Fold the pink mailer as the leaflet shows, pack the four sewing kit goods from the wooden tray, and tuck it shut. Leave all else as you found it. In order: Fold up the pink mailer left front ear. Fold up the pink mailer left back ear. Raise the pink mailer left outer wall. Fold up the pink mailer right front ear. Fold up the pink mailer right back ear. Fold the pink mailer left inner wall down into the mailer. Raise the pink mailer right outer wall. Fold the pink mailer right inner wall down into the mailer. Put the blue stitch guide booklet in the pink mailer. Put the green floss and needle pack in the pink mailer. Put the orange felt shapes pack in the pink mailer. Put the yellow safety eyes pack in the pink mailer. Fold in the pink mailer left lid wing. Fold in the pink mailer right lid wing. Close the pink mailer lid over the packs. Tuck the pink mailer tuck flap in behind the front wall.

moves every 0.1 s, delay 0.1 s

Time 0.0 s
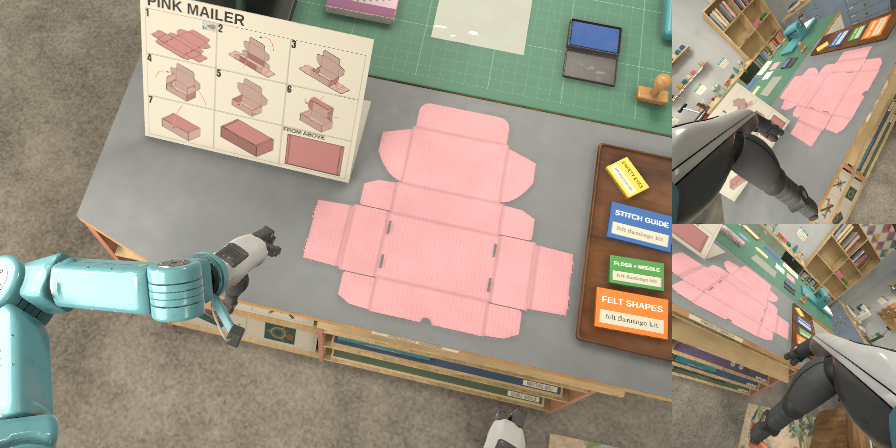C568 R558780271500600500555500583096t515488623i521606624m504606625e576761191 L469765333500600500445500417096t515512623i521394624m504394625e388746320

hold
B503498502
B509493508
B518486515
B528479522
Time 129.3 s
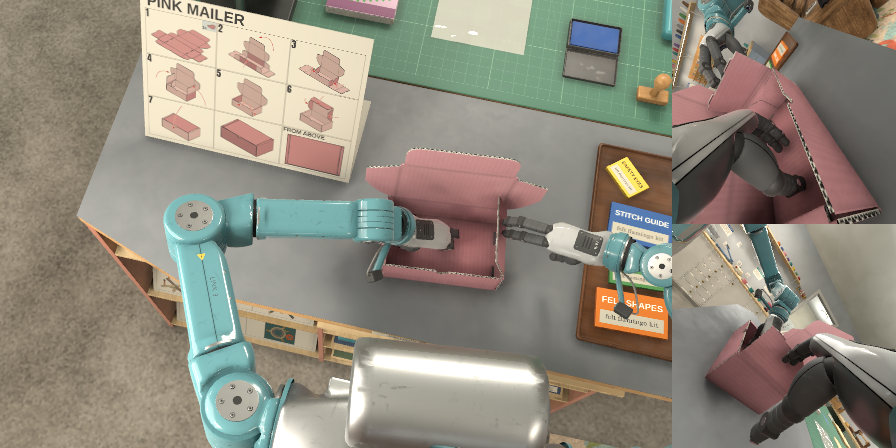C568 R588796359459585534417450526096t515488623i520597626m504606626e654773274 L543816366501598522400502495050t515485625i521420625m504420625e448761351

hold
Ri500507499 Lt504497500i500498501
Ri500510498
Ri500510497
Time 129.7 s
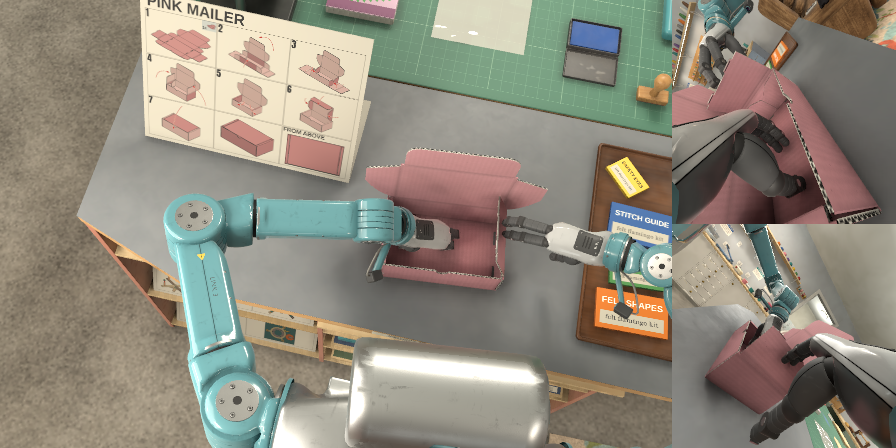C568 R588796359459585534417450526096t515488623i521599626m504606626e654773274 L543816366501598522400502496051t515486625i521421626m504420625e448761351

Ri500507498
Ri500505498 Li501497500
R500501502i500506498 Lt504496500
hold
Ri500505498
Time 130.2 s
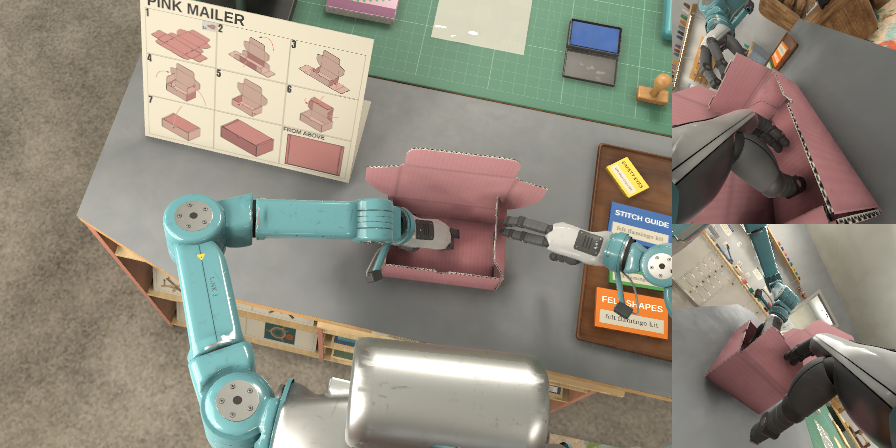C568 R588796359459585534417450526096t515488623i521607624m504606626e654773274 L543816366501598522400502496051t515486624i521421626m504420625e447761351

hold
R507500501t500510502i500495502m500495500 Lt504496500
R522498498500501499500t500516502i500489502m500489500
R536499497499501497500t500516501i500488501m500489499
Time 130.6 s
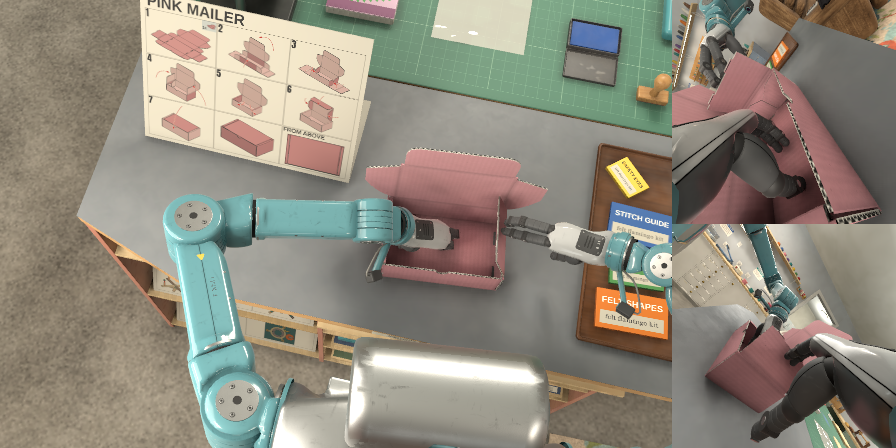C568 R592795359460585535417450526090t515496625i521602626m504601626e655772272 L543816366501598522400502496051t515486624i521420626m504420625e447761351

R542502496498500495500t500511500i501491500m500489500 Li500498500
R541505497497500493500t500508500i501495499m500488500
R540508497497500491500t500505500i500493499m500489500e505488494
R538511497497500491500i500491500m500495500e504490496
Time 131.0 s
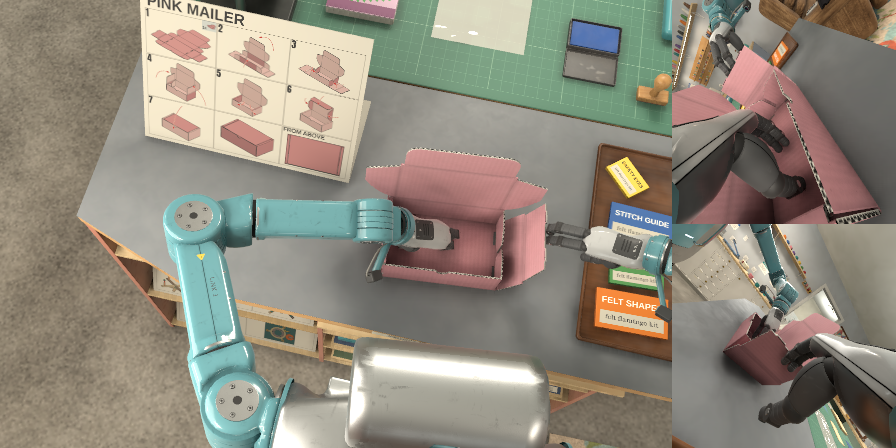C568 R607797357466588532414457527067t515508625i521592626m504588625e657770269 L543816366501598522400502496051t515486624i521420625m504420625e447761351

R534515497497500492500t500502500i500501500m500500499e503494497
R527519498498500494500t500511499i500498500m500497499e501499498
R518520500t500501500i500497500m500498500e500501499
R509518501t500504500i500494500m500497501e499504500
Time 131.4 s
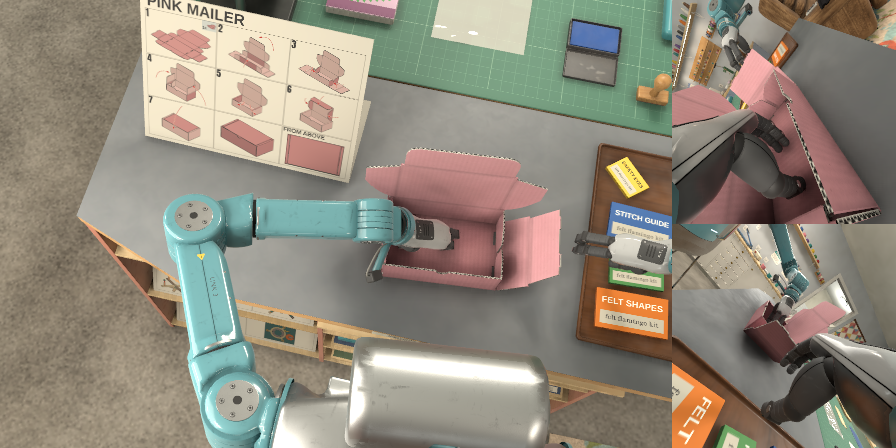C568 R620803355475592530410467528056t515515624i521587626m504584624e658767267 L543816366501598522400502496051t515486624i521420625m504420625e448761351

R502513502t500495500i500498500m500500501
R497508502 Lt505496500i501498500
R496506502
R496504502
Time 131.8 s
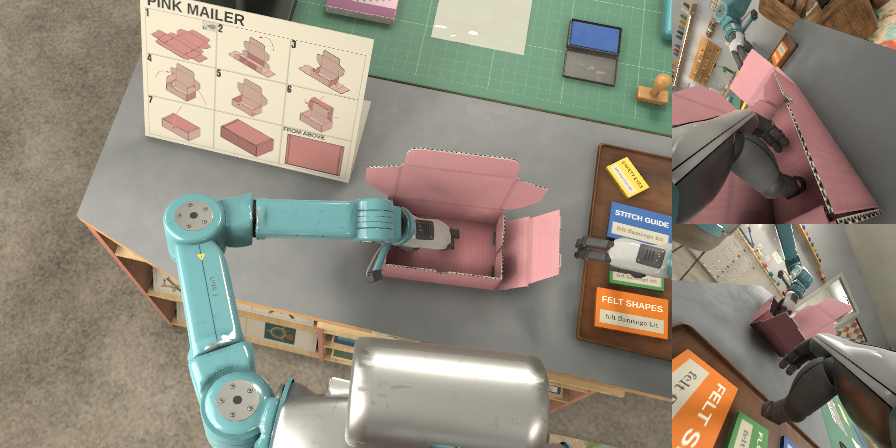C568 R620808355475592530410467528057t515511624i521584626m504583626e657769267 L543816366501598522400502496051t515486624i521420625m504420625e448761351

R495502503
R496501503
R498500502
Lt505495501i500499501
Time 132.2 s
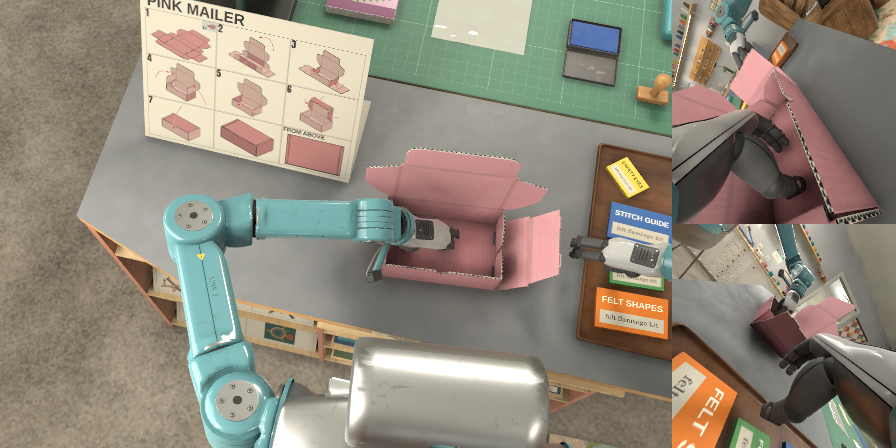C568 R619808356476592530410467528058t515511624i521584626m504583626e657769268 L543816366501598522400502495051t515486624i521420625m504420625e448761351

hold
hold
R490494503501500504500
R480487505502500508500 Lt505495500
R475483505502500510500
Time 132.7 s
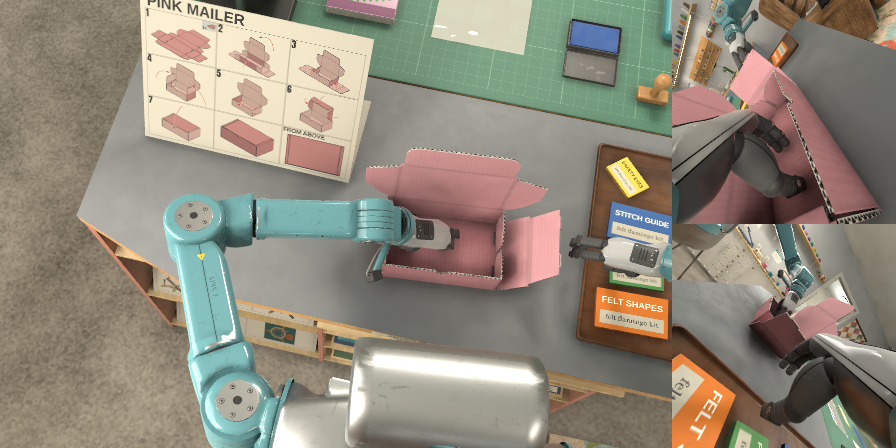C568 R617807356474592530411465528058t515511624i521584626m504583626e657769268 L544816366501598522400502496051t515486625i521421626m504420625e448761351

R476482505503500509500
R475484505503500507500
R474486505502500507500
R472489505502500507500
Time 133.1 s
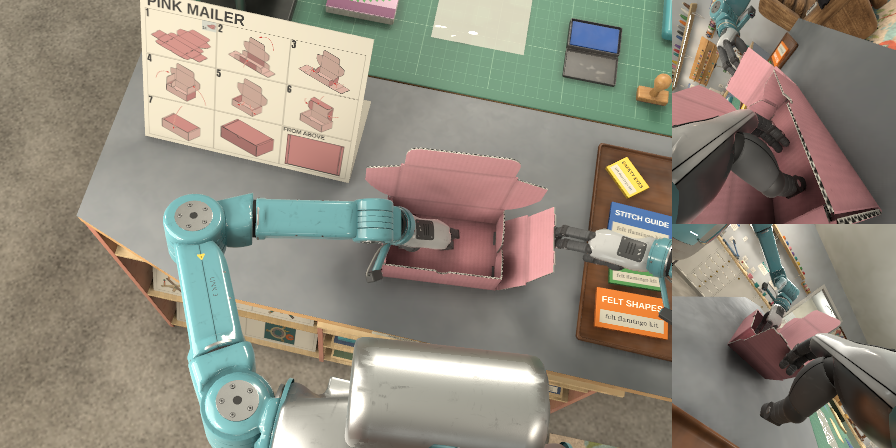C568 R605798358462586534416452526058t515511624i521584626m504583626e656771269 L543816366501598522400502496051t515486625i521421626m504420625e447761351

R471493505502500507500
R470498505502499508500e494509507
R470502506503499510500e493512506 Li500499500
R470506506503500511500e490519505
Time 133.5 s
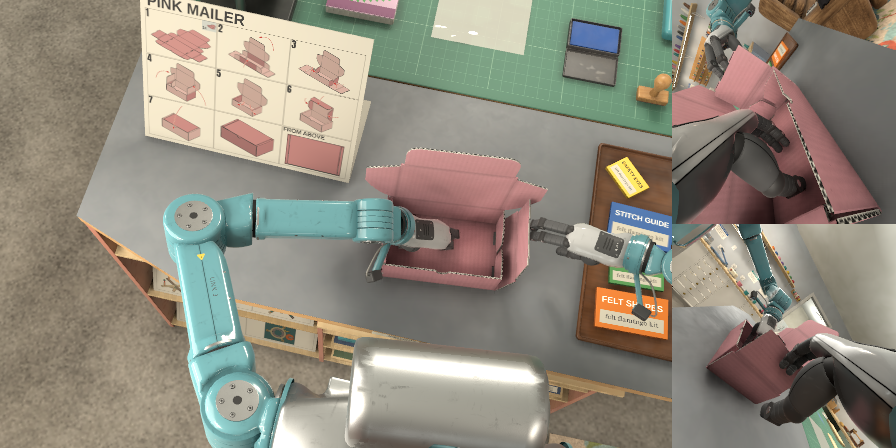C568 R592795360453580537422443524057t515511624i521583626m504583626e654775272 L543816366501598522400502496051t515486625i521421626m504420625e447761351

R471509505503499512500e487524505
R476509505501494511500
R482509506498489509500
R486508506496486506500 Li501499500
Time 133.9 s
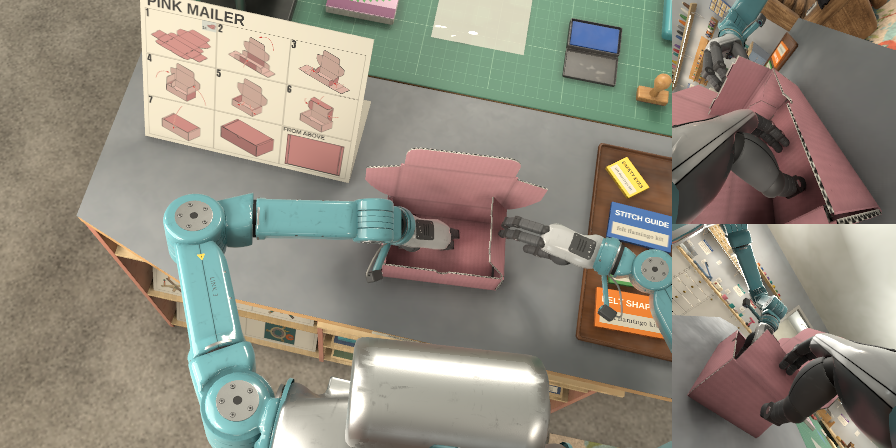C568 R581797361440571537430431520057t515511624i521582626m504583626e649782274 L544816366501598522400502496051t515486625i521421625m504420625e448761351

R488507506495485504500i500501499
R489507504494490495500
R490506503495496486500i501501500 Lt505495499
R492505502497499481500
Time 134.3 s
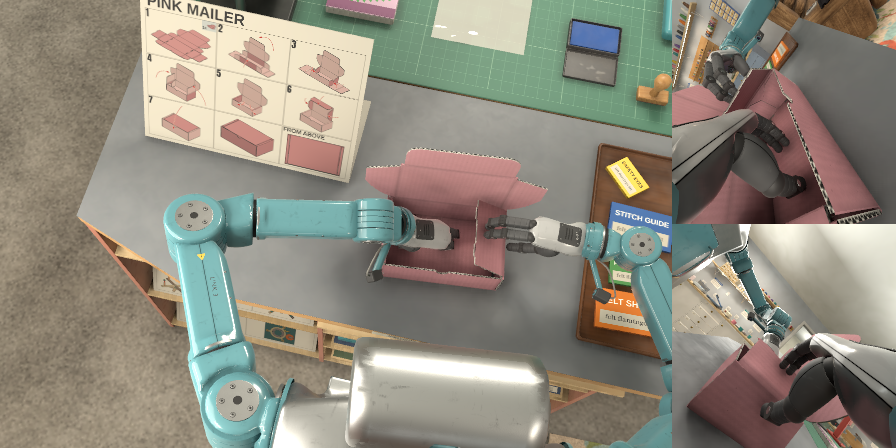C568 R575800362434573520428432512057t515511624i521583625m504583625e643783286 L543816366501598522400502496051t515486625i521421625m504420625e448761351

R494505503497500480500 Li500499500
R495505503496500480500m500501500
R495505503496500481500e502477515
R495505502497500481500i499500500
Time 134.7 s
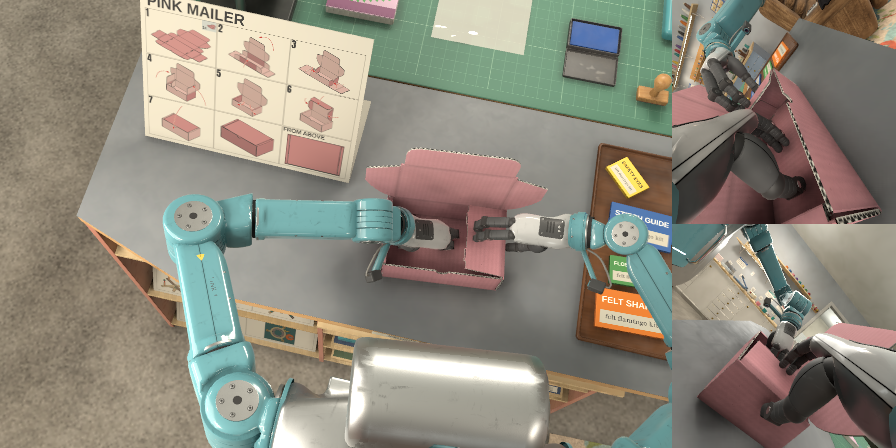C568 R573802363454587516414452514058t515511624i522584625m504583625e644777290 L543816366502598522400503496051t515486624i521420625m504420625e447761351

R496505502497500482500 Lt505494501
R497504502498500489500
R499502502
R501501501500500499500
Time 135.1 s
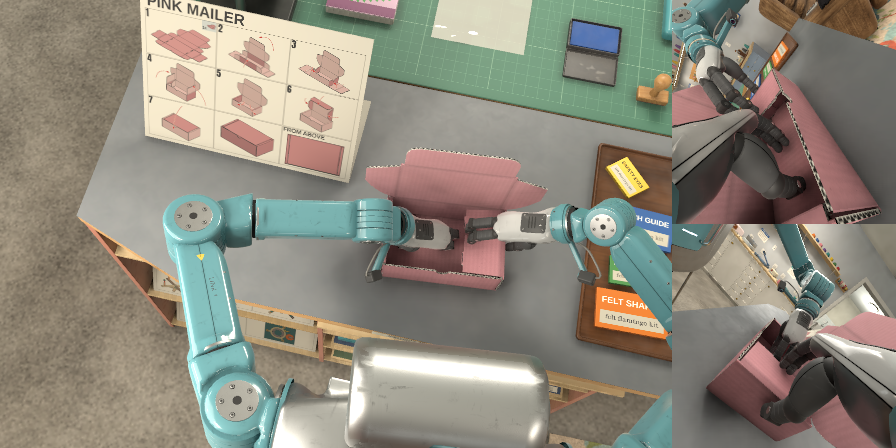C568 R572804363475596513405473516058t515511624i521584625m504583625e644770296 L543816366501598522400502496051t515486624i521420625m504420625e447761351

Li500500501
hold
Ri500499500
R500503502499500496500t500506500i500494500m500495500
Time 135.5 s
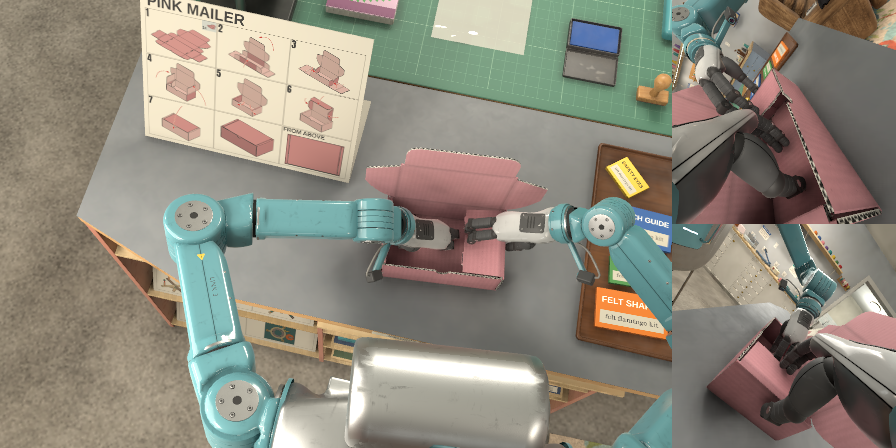C568 R572804363476596513405474516058t515511624i521584625m504584625e644770296 L543816366501598522400502496051t515486624i521421626m504420625e447761351

R499506502498500489500t500511500i500489500m500489500
R499507502497500484500t500512500i500488500m500488500
R500508501497500482500t500499500i500499500m500499500
R500509501497500484500t501509498i500497499m500501499
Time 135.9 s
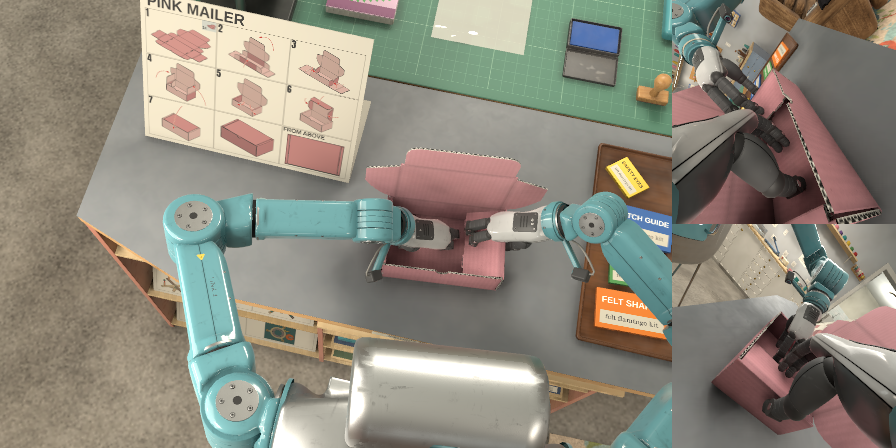C568 R573805363489599511402487516044t515517625i521575626m504576625e643767299 L544816366501598522400502496051t515486624i521421626m504420625e447761351

R501509502497500486500t501511498i500497499m500501499
R502509502498500490500t501505500i500499500m500501500
R502509501499500494500t500503500i500496500m500497500 Li500499500
R503509501500500499500t500503500i500495500m500496500 Lt505494500
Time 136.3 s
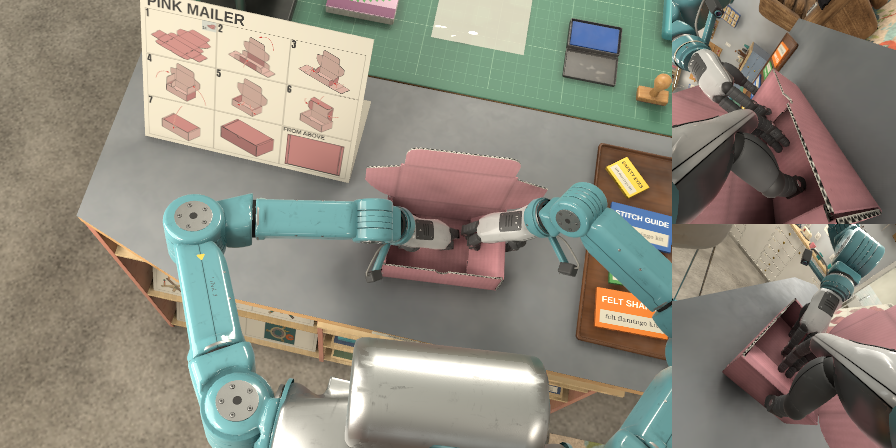C568 R574809363510599507402508516039t516522624i521574625m504577625e639763305 L543816366502598522400503496051t515486624i521421626m504420625e447761351

R505510501500500503500
R506512501501500506500t500504500m500497500
R504515501501500507500t500504500i500497500m500498500
R502513501501500506500t500504500m500498500
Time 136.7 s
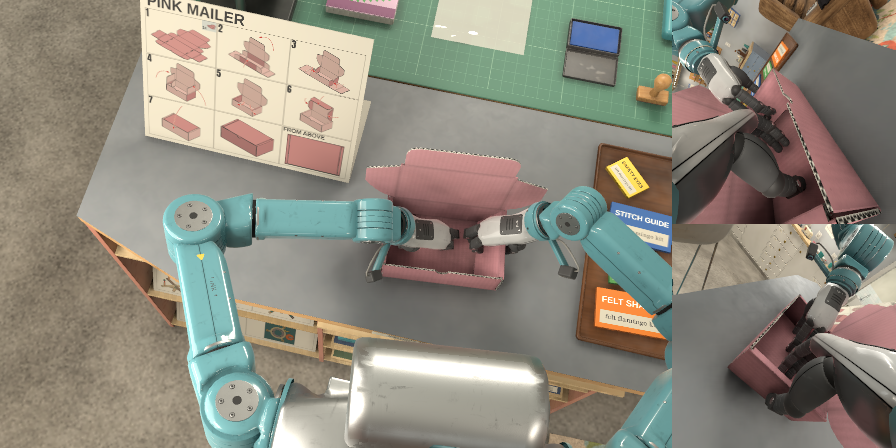C568 R575812362507599508401505516032t516524624i521571625m504573625e640765303 L543816366501598522400502496051t515486624i521420626m504420625e447761351

R502508501t500504499i500496499m500497500 Li501500499
Rt500505499i500495499m500497500
Rt500506499i500495499m500497500
Rt500506499i500495500m500497500
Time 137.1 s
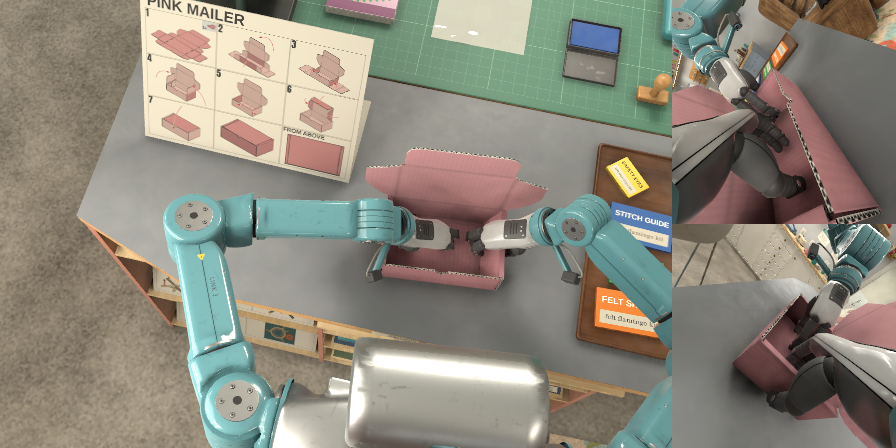C568 R575815362501600509401500516026t516528624i521568625m504569625e641768301 L543816366501598522400502496051t515486624i522420625m504420625e448761351

Rt500508498i500494499m500497499 Li500501501
Rt500506499i500495499
Rt501510497i500492498m500496499
Rt501511497
R502501501t501513497i500491498m500496499
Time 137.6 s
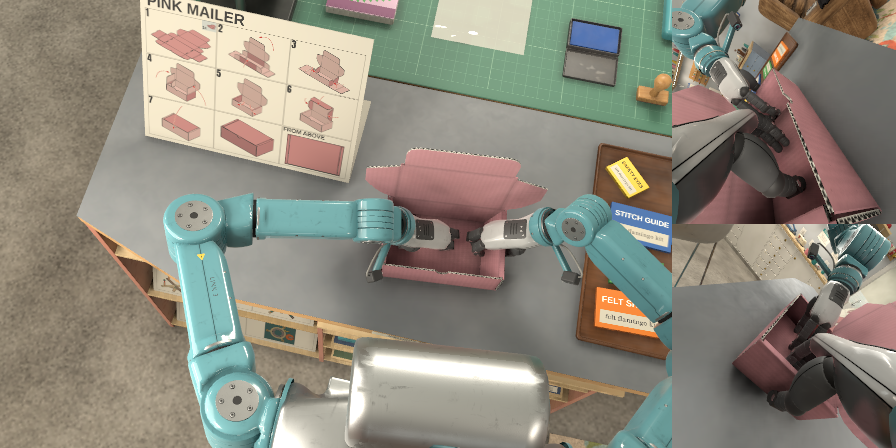C568 R575815362501600509401500516024t515528624i521567625m504568625e641768301 L543816366501598522400502496051t515486624i521421625m504420625e448761351

R503501501t501514497i500491498m500496499e502496499
R504500501t501514496i500490498m500495499
R504500500t501515496i499488497m500494499
R505500500t501515495i499487496m500493498 Li499500500
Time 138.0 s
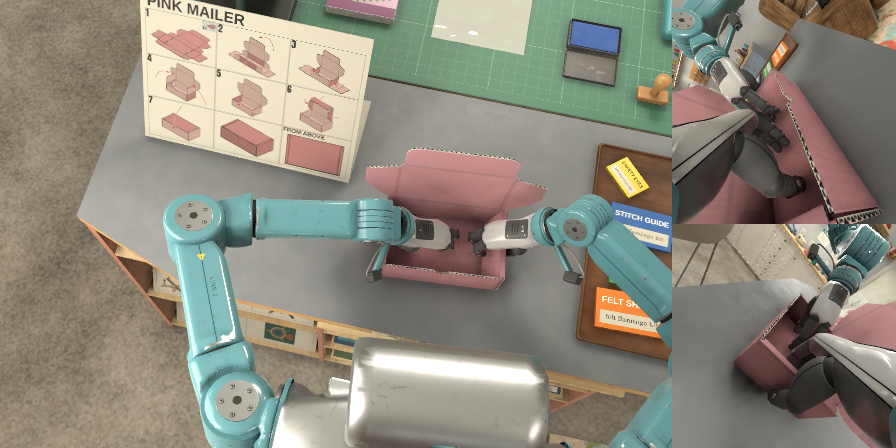C568 R576815362501600509401500516022t516531623i521567625m504568625e642767300 L543816366501598522400502496050t515486624i521421625m504420625e448761351

R505499501t502515495i499486496m501492497
R505499501t502516495i500485496m501491497 Li499501500
Lt506496500
Rt502518494i499484495m500491497
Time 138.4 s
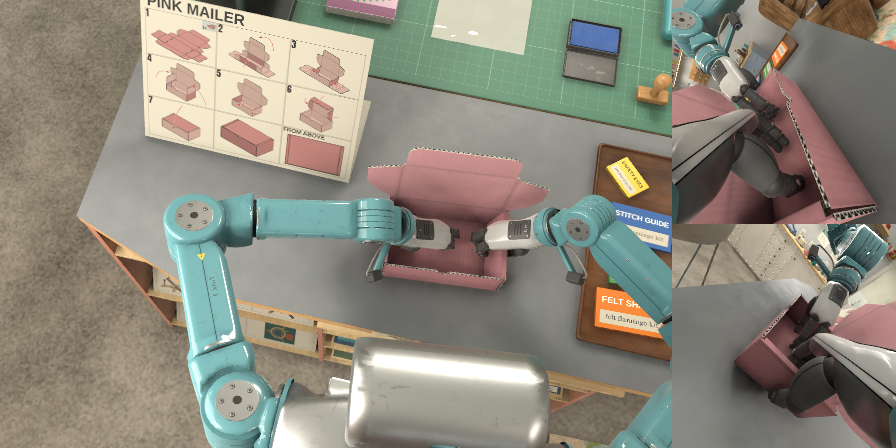C568 R577815362501600509401500516017t516533623i521565625m504566625e642767300 L544816366501598522400502496049t515484624i520420625m504420625e448761351

Rt501519493i499485495m500492497 Lt506497500
Rt502520493i499485495m500493498 Li501502500
Rt502520492i500486495m500494498 Lt506497501
Rt502520492m500495499 Lt505497501i501502501
